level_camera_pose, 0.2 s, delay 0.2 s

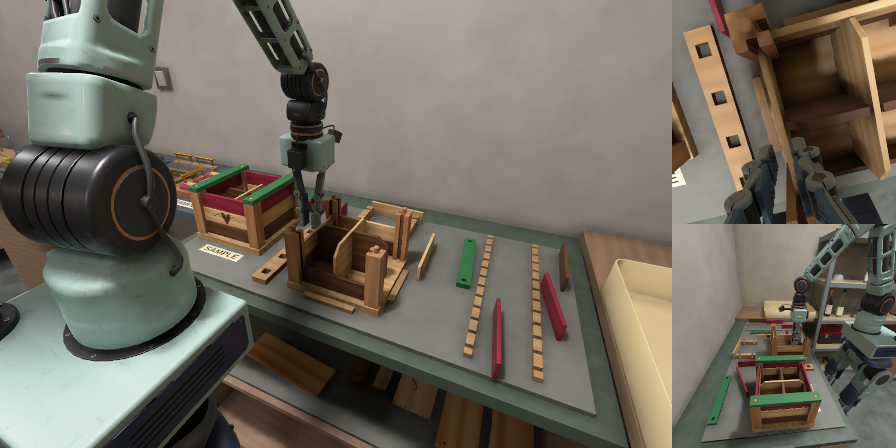R -60 347 669, -1 100 1, 90 1 -44, 17. Base. Camera 496, 0 48 88, 100 1 0
R485587417499600501590501456017 B500500500

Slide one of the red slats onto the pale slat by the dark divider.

R482578435500600500590500457023
